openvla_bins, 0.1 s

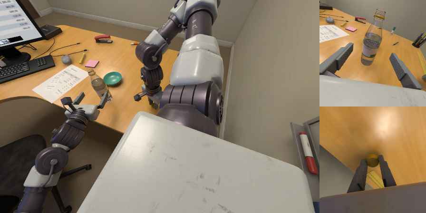R -33 -3 661, -1 55 83, -72 -58 38, 30. L -315 -54 575, 0 -70 72, 100 0 0, 104. Camera 579, 0 -55 -83

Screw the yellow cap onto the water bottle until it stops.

114 118 119 128 126 126 0 128 128 128 128 128 128 255
